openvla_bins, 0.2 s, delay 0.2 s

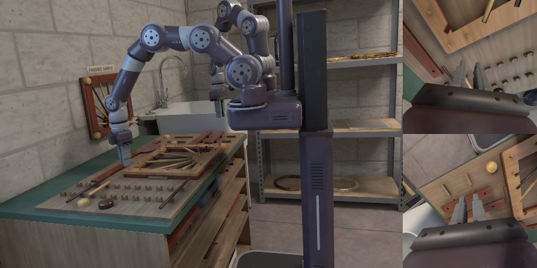R 95 -96 1618, 10 97 21, -56 23 -80, 17. L -281 103 1209, 10 96 24, 57 14 -81, 21. Base. Camera 435, -10 -97 -22

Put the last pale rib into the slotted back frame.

128 128 128 128 128 128 47 104 139 106 125 83 118 58 128 128 128
